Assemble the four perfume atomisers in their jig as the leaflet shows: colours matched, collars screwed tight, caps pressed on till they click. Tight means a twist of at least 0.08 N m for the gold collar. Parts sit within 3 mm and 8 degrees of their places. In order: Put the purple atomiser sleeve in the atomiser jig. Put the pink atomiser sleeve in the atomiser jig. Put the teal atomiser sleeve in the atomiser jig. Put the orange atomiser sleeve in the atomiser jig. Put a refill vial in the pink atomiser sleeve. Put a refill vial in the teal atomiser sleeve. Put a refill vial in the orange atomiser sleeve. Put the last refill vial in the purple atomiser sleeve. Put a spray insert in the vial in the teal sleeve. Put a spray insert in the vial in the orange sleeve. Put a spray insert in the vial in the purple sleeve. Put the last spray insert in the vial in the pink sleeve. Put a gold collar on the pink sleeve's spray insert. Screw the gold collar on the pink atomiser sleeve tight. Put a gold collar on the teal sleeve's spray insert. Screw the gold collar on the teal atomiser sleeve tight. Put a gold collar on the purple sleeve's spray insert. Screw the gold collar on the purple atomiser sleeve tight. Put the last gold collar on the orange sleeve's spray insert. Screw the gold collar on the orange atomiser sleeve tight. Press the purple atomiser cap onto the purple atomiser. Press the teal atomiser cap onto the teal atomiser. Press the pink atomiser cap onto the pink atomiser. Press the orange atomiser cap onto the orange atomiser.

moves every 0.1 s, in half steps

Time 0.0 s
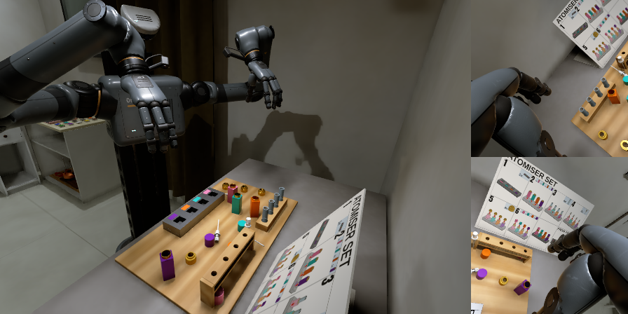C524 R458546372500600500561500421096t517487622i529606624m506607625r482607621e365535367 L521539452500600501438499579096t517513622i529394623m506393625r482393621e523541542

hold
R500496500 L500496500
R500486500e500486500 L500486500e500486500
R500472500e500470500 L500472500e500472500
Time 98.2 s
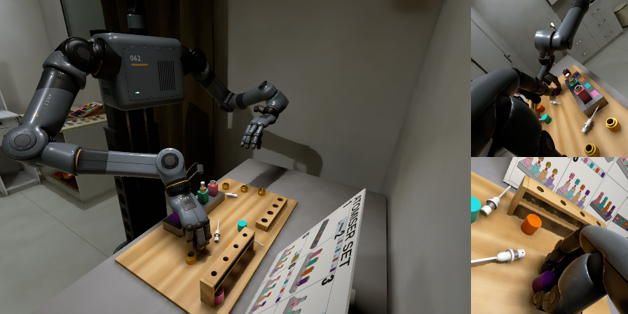C524 R477618370499600499562500422024t517526623i525567624m506565625r487542557e372560386 L518581456481594471551534579096t517513622i529394623m506393625r482393621e491558557

Rt500495500i501506500m500507500r500500502
Rt500494500i501506500m500508500r500499505
Rt500496500r500498506
Rt500499500m500502499r500499506
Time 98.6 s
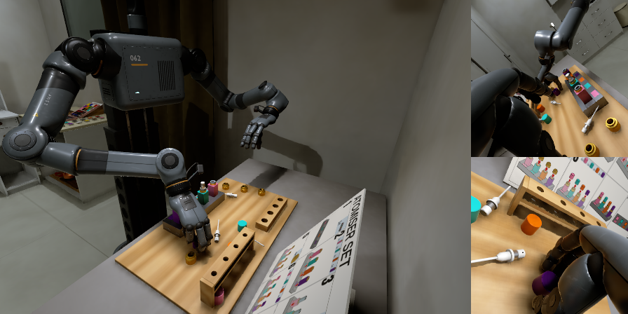C524 R477618370499600499562500422036t517520623i526573624m506573625r487540562e372560386 L518581456481594471551534579096t517513622i529394623m506393625r482393621e491558557

Rr500500505
hold
R499498498r500500502
R499482498
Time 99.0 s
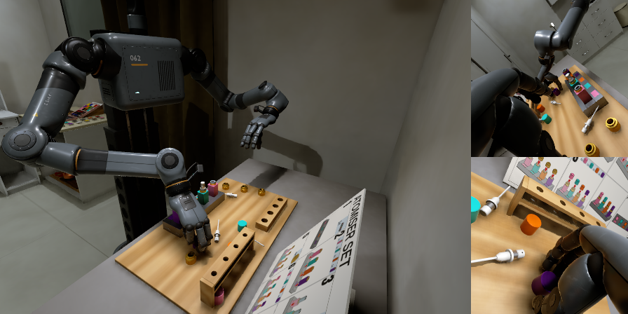C524 R477618370499600499562500422036t517521623i526573624m506573624r487540566e372560386 L518581456481594471551534579096t517513622i529394623m506393625r482393621e491558557

R500466500500498500500
R506464503497492499500
R512470505496486500500
R517478507496480500500
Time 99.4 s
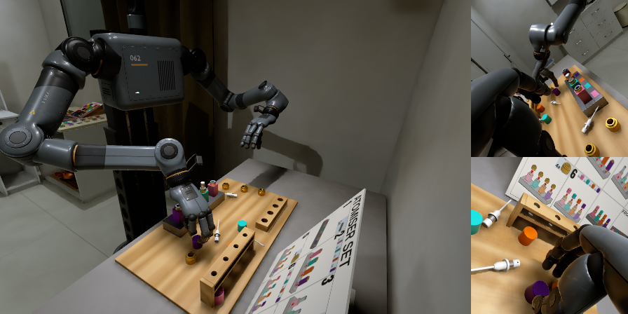C524 R479611370499600498567499425036t517521623i526573624m506573624r487540566e372558384 L518581456481594471551534579096t517513622i529394623m506393625r482393621e491558557

R519488506495480498500
R511494503497488499500
R503498501500496500500
hold
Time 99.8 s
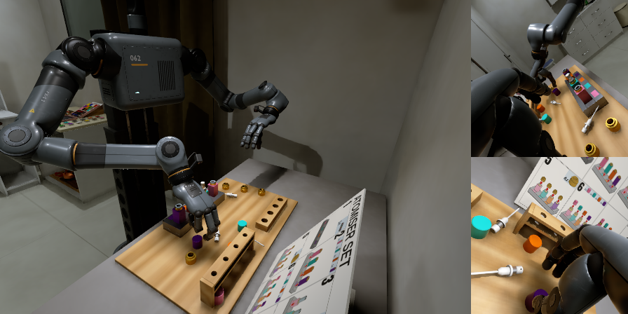C524 R481609371500600496574497432036t517521623i526573624m506573624r487540566e373557382 L518581456481594471551534579096t517513622i529394623m506393625r482393621e491558557

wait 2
Rt500496501i500505502m500496498
Rt500486502i501515503m500484488
Rt500477501i502523501m500472469
Rt501475498i502522498m500478460
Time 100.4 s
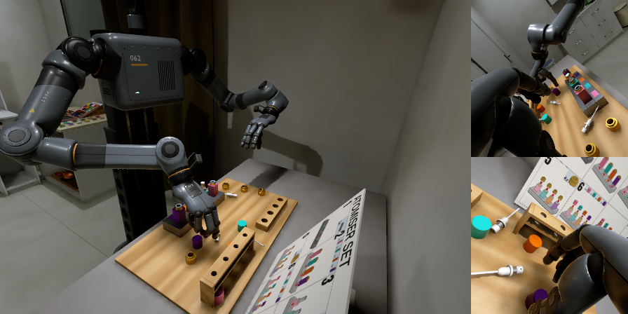C524 R481610371500600496574497432048t516507625i527588627m506555610r487540566e373557382 L518581456481594471551534579096t517513622i529394623m506393625r482393621e491558557

Rt501480496i502517496m500489466
Rt500488497m500497485
Rm500499494
Rm500500497
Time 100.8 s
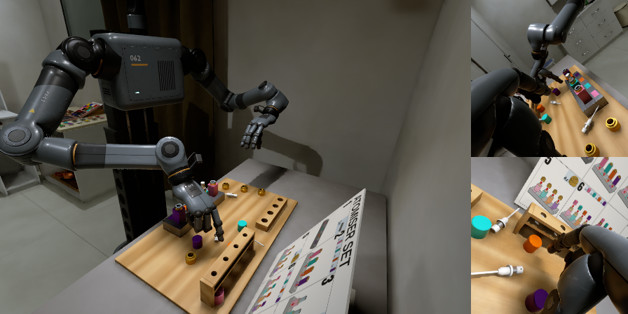C524 R481610371500600496574497432070t517487622i529605624m506543578r487540566e373557382 L518581456481594471551534579096t517513622i529394623m506393625r482393621e491558557

hold
hold
hold
R508492502497490499500t500502501i499492502e503490489
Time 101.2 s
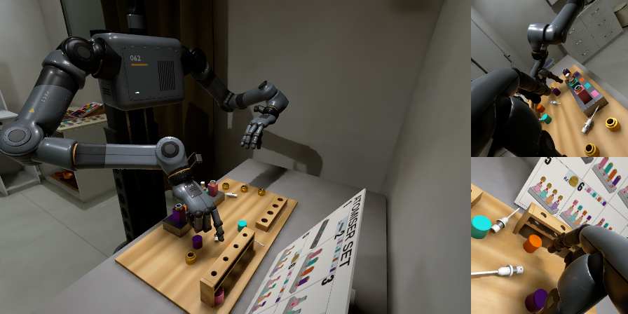C524 R481610371500600496574497432071t517487622i529605623m506544575r487540566e373557382 L518581456481594471551534579096t517513622i529394623m506393625r482393621e491558557

R521488505493476499500t500508502i499486502e507482483
R535492510490460499500t500511501i499484498
R547498515486446499500t500513501i499489495
R555504518483434498500i499490488
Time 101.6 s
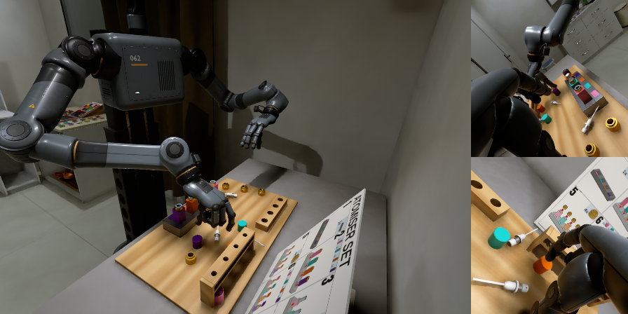C524 R490608373503599487592492462048t517500625i527586621m506544575r487540566e376553378 L518581456481594471551534579096t517513622i529394623m506393625r482393621e491558557

R561508519482426496500i499489486
R563512520480424497500t500503496i499489490
R563516520480426497500t500507491i499490495
R558520519485432497500t500512484i499490499
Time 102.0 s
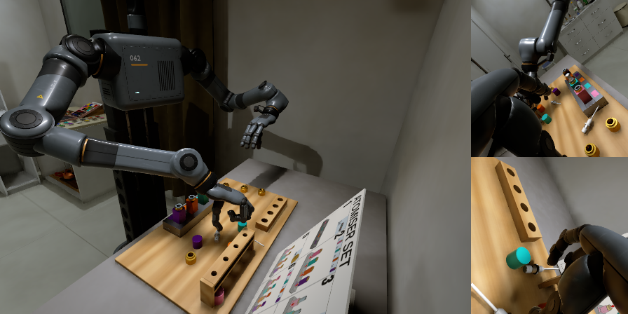C524 R504612377514596478598490518033t517509619i526572609m506544575r487540566e386546373 L518581456481594471551534579096t517513622i529394623m506393625r482393621e491558557

R549522514487440498500t500510487i499495500
R534522509490458499500t500509492i500495500
R522518506492474498500t500510498
R509510504497486499500t500510499i500499500
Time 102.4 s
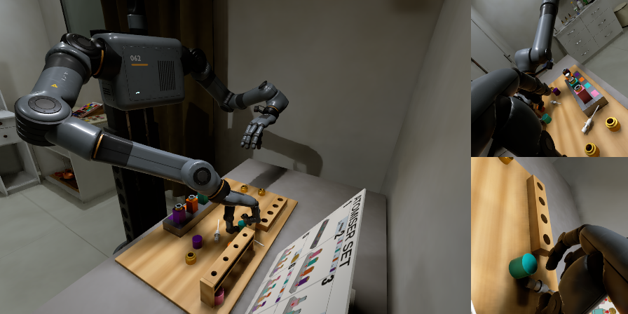C524 R511616379522595476589491546017t517521608i526566609m506544575r487540566e398538371 L518581456481594471551534579096t517513622i529394623m506393625r482393621e491558557

Rt501503499i500496499m500500499r500500499
R499500498t500498500i500499500m500500499r500500501
Rt500501500m500501500
Rt499503500m500500501r500500501
